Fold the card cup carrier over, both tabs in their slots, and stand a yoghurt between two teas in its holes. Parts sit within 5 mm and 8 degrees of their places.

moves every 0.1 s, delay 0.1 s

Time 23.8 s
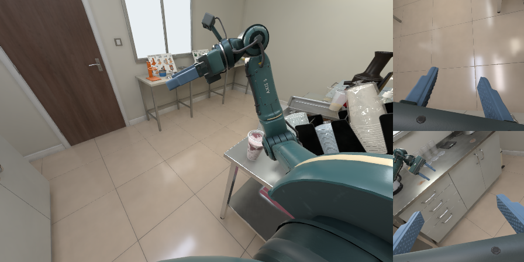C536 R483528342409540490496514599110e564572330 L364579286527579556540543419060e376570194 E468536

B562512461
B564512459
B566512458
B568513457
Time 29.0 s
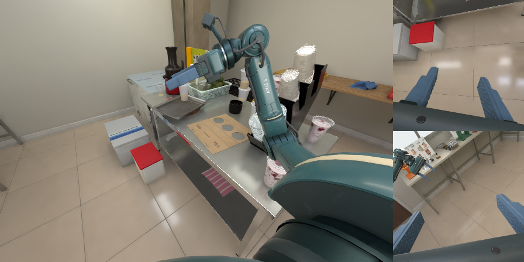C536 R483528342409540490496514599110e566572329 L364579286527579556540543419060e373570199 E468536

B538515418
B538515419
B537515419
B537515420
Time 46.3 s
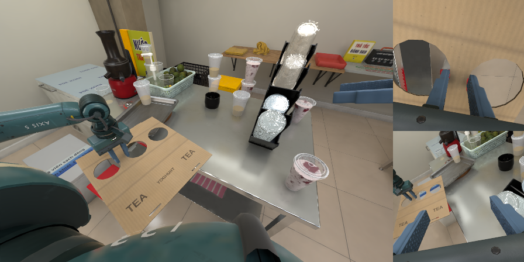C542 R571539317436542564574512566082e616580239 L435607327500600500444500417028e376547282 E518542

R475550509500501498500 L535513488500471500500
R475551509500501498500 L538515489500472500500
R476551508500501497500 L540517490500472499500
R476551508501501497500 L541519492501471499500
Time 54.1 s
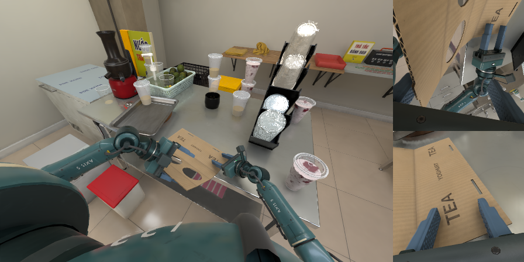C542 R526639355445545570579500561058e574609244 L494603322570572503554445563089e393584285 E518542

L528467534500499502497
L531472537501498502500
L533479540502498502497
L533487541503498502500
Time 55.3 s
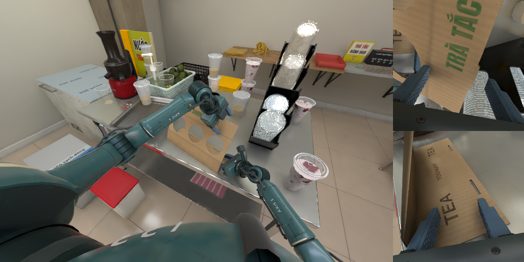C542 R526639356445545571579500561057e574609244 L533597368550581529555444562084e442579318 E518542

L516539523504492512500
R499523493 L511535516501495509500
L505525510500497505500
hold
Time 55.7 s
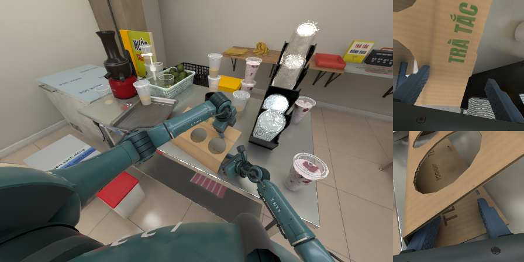C542 R526639356445545571579500561057e574609244 L540611376533587537557450565084e457577318 E518542

L500505503
hold
L500503502500500500500
hold
hold
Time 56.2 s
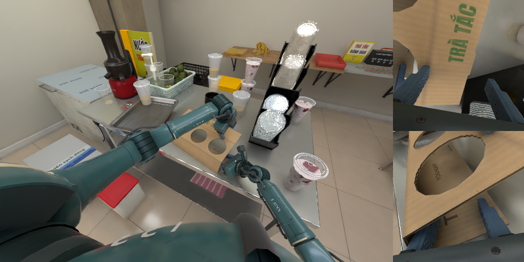C542 R526639356445545571579500561057e574609244 L540612376532587538557451566084e459577318 E518542

L496504499500500500482
L493506495500500500466
L492509494499500501500
L493510495498500502461
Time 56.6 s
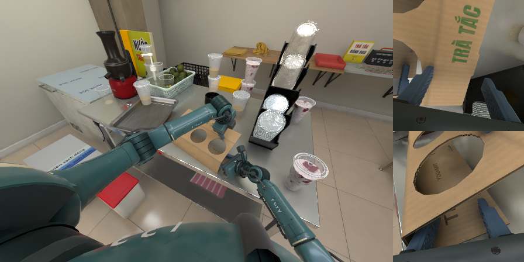C542 R526639356445545570579500562057e574609244 L539614374532587537557451566063e457579318 E518542

L494509495497500502500
L494508496496500503500
L495508497493500505500
L497507499491500507500
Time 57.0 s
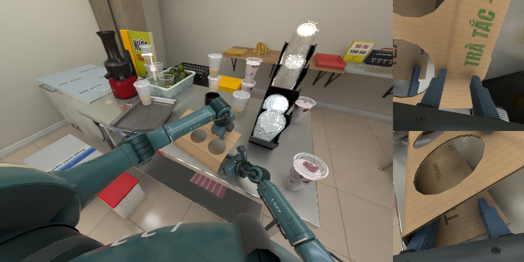C542 R526639356445545570579500562057e574609244 L537616372528590533558456568033e456579317 E518542

L498507500489500509500
L498507500488500510505
R500523495 L498504500487500511500
L497501498486500511527
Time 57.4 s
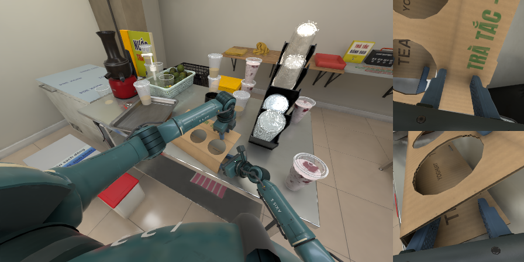C542 R526639356445545570579500562058e574609244 L536617372513598516564479574038e469571319 E518542

L496501496491500507500
L496503496497500503500
L496508497501500499500
L498512499504500497500
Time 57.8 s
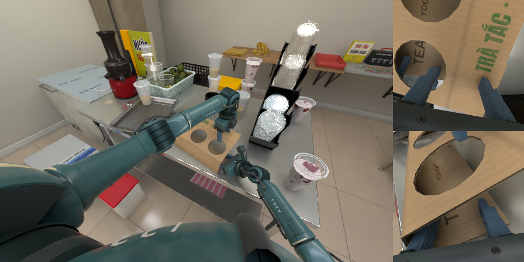C542 R526639356445545570579500562058e574609244 L534618370508599510565488575064e471569319 E518542

L499518501508500493500
L501521503511500490500
L502522504513501489500
L503520505513501489496
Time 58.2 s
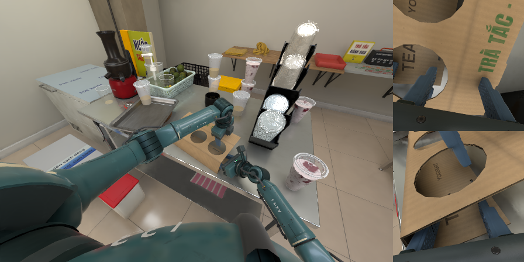C542 R526639356445545570579500562057e574609244 L535625370521594525562467571064e460579317 E518542

L503517505513500489500
L504513505512500489500
L503508503508500493500
L501504502
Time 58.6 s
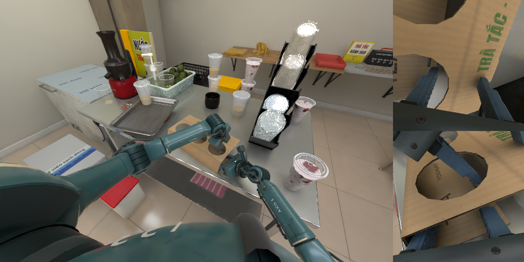C542 R526639356445545570579500562057e574609244 L536629372534585541555447564060e452587313 E518542

hold
hold
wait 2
L507500508506501494494
L513499513511502490488
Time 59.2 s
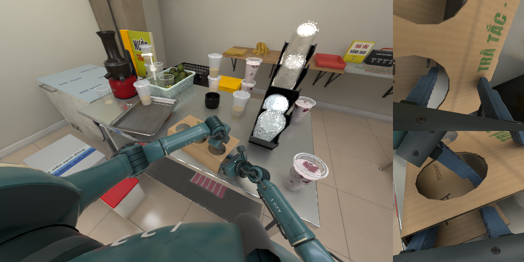C542 R526639356445545570579500562057e574609244 L536629372535584541555446564060e451587313 E518542

L509500509510501491500
L503501503506500494488
L499503500502500498500
L498504499499500501490
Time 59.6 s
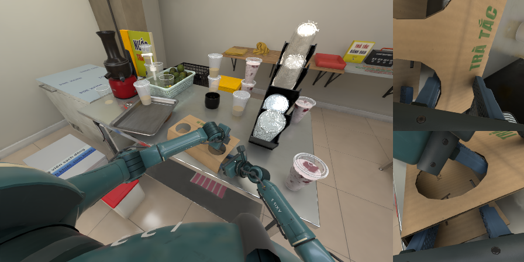C542 R526639356445545570579500562057e574609244 L539629374546573552547431555038e448591310 E518542

L497507497496500503490
L496508496495500505490
L495508495494500506490
L495506495494501506490
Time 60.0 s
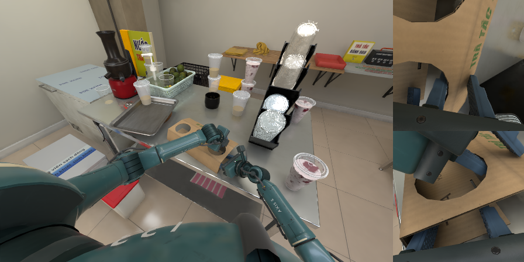C542 R526639356445545570579500562058e574609244 L538631373544575550549434557027e448591310 E518542

L496504497495501504490
L498502499497500503490
L499501500498500502491
L500501501499501502493
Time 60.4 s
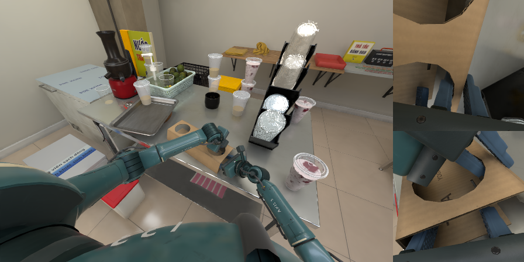C542 R526639356445545570579500562058e574609244 L536632371541579546551439560014e448590310 E518542

L500501501499501502493
L500501501498501502493
L500501501498500502494
L498500500495500505500
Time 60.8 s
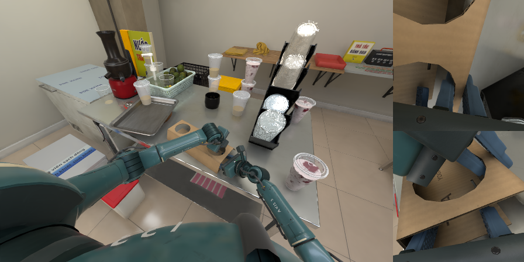C542 R526639356445545570579500561058e574609244 L536632371541579546551439560013e448590310 E518542

L496497497489500510500
L494496495485500514500
L493496495485501515500
L493497495485501514500
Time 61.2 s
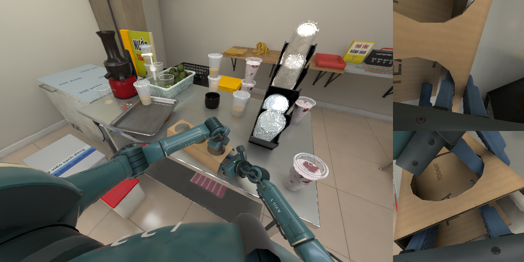C542 R526639356445545570579500561058e574609244 L535631370532587536557451567014e452587313 E518542

L493498495485500514500
L493499495486500514500
L493499494486500514500
L493500494486501513500
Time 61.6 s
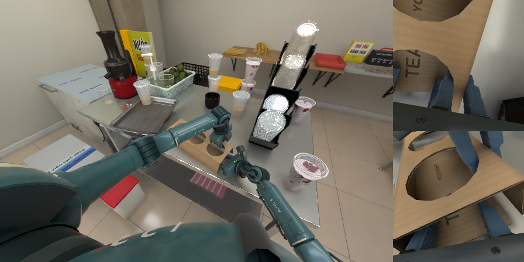C542 R526639356445545570579500561058e574609244 L533630367516597517563477574015e462579316 E518542

L494501496487501512500
L495501497490500509500
L497501499495500505500
L498502500
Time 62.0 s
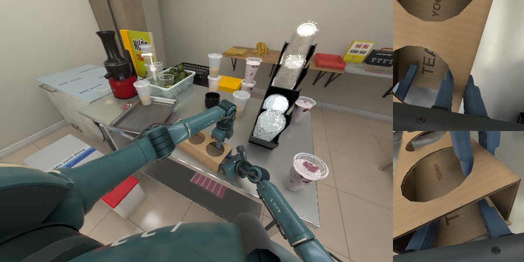C542 R526639356445545570579500561058e573609244 L531630365501600501565499576015e473572317 E518542

hold
hold
L499506501499501502505
L500512503
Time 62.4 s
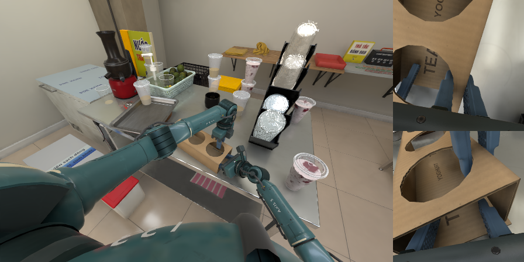C542 R526639356445545570579500561058e574609244 L531629365500600500565500576014e474571317 E518542

L500517503
L500513502
L499509501500500501505
hold
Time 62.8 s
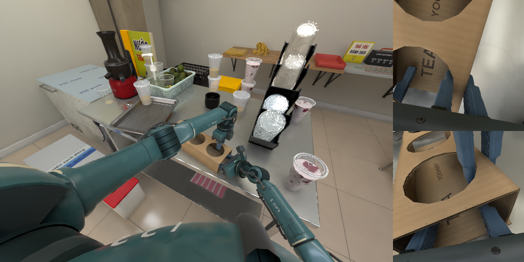C542 R526639356445545570579500561058e574609244 L532633365499600499565501576015e477570316 E518542

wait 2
L498509501
L497510500
L497510499
L496511498
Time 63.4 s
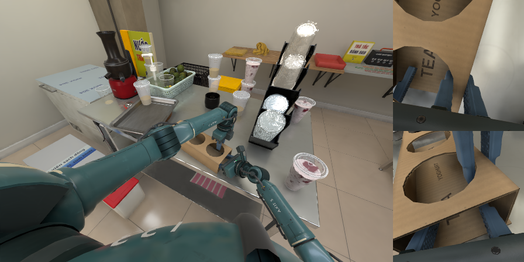C542 R526639356445545570579500561058e574609244 L531632365499600500565501576015e476570316 E518542

L495511497
L495511497
L495511496
L494511495
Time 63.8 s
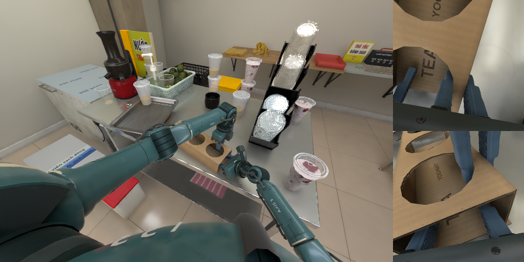C542 R526639356445545570579500561058e574609244 L531632365500600501565499576015e474572316 E518542

L494511495
L494512495
L494512496
hold
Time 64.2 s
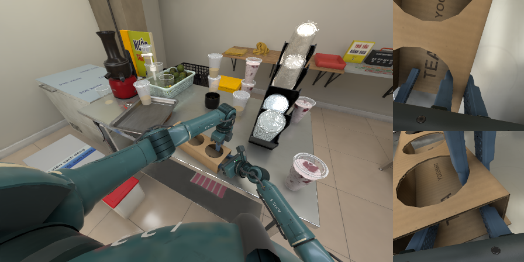C542 R526639356445545570579500561058e574609244 L530633364500600501565499576015e472573316 E518542

hold
L496505498
L497502499
L497501499
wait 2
L500501501500500500500
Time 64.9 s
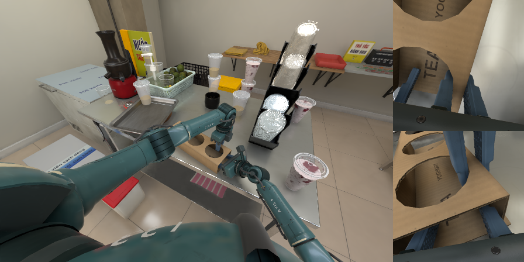C542 R526639356445545570579500561058e573609244 L530633364499600501565500576015e472573316 E518542

hold
hold
hold
L500501501500500500500
hold
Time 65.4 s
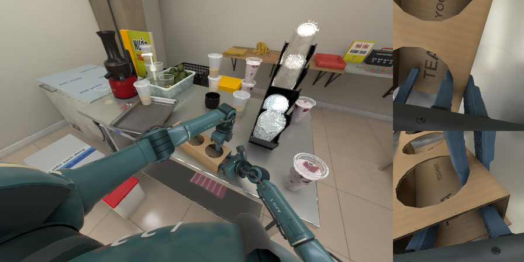C542 R526639356445545570579500561058e574609244 L530633364500600501565499576015e472574316 E518542

hold
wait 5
R502520495 L500501501500500500520
R503517494 L500499501499500501500
R511513487 L499486500496501502500
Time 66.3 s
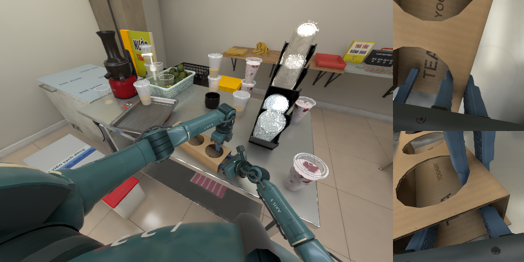C542 R526639355445545570579500562058e574609244 L530633364500600502565498576018e471574316 E518542

R519507479 L499472501497501501540
R524501473 L498462503499501500540
R524493472498500499540 L493461505501504500540
R520484475499501499540 L479465514504513500540
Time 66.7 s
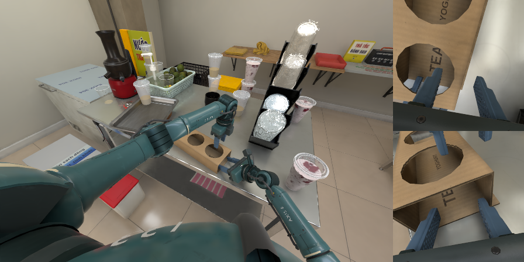C542 R533639347446549569579500562058e580610236 L529622364499600499566501575053e470569318 E518542

R515480477499501499540 L464471522507521499540
R511478479500502500540 L454476522509526499539
R510476479500502500534 L449478517510527500500
R513470475500502500500 L447479512511527501500
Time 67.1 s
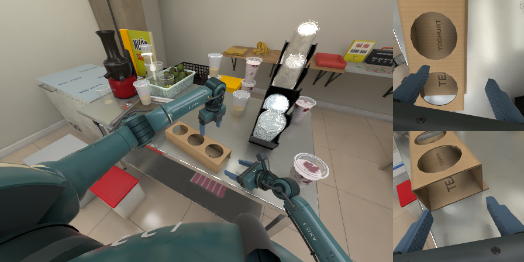C542 R540630336448550570580500560086e587609225 L515608371501599510585494553089e454566323 E518542

R517465472501503501500 L446480508512527502500
R521464471501504501500 L446480504512526502500e438498488
R525463471501504500500 L446479502513525502500
R530463472501504500500e521485472 L446479502514525502500
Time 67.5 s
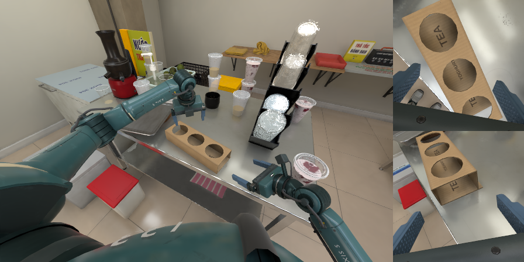C542 R548616324452549573583500556110e594607213 L491598376507596527599489512110e426565321 E518542

R534465474501504501500 L447479501515525502500
R539469476501504501500 L448478502515524502500
R543472478502505501500 L451478503515523501500
R546477481502505501500 L461481503513519500500
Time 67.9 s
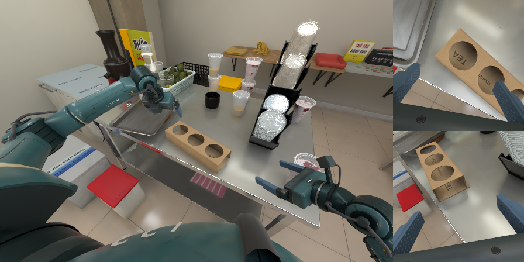C542 R565599311457547577587499549110e607595197 L465587377520586546595495468110e393557304 E518542

R550483483502506500500e512475469 L473486502510514500500
R554491486502507500500e503482471 L486493502505507501500
R556499488502507501500e497488475
R556508491502506501500e493496482 L500500501500500500500
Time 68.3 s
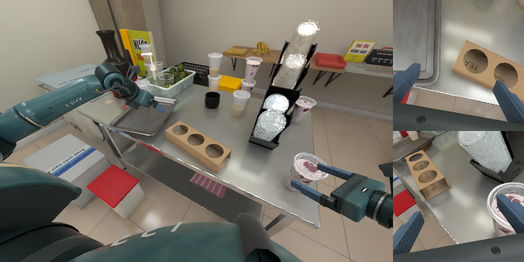C542 R584592304463545581591499542110e610587186 L455582377529580552588500452110e386553297 E518542

R552514494502506500500
R541514496501506500500
R528512497501504500500
R515507499500502500500
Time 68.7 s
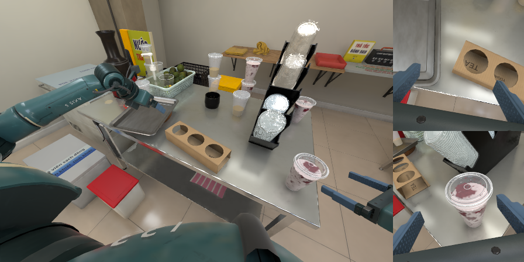C542 R605597300470543585594498534110e607587181 L455582377529580552588500452110e386553297 E518542

R505503500
R500501500500501500500
hold
R500501501
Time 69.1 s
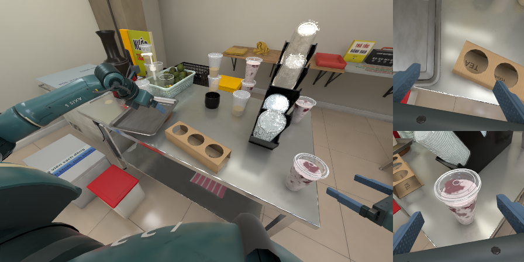C542 R609599300471542586595499532110e606587181 L455582377529580552588500452110e386553297 E518542

R497510509501500501500
R493521518503500502500
R491526526503501502500
R489527531503501501500
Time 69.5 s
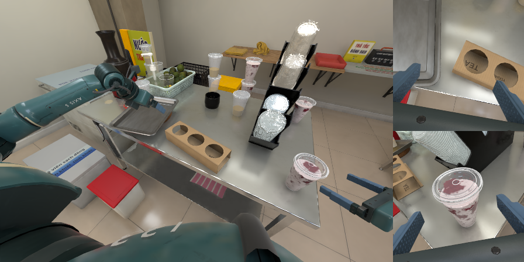C542 R607605305471540587595500532110e605592186 L455582377529580552588500452110e386553297 E518542

R488522532
R489517531
R492511525
R494508517500500501497
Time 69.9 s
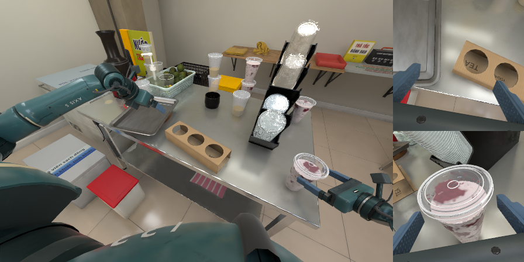C542 R603613318471537588595499532110e603597196 L455582377529580552588500452110e386553297 E518542

R497504509
R499501504500500500497
R499501501500500500497
R500501500500500500497
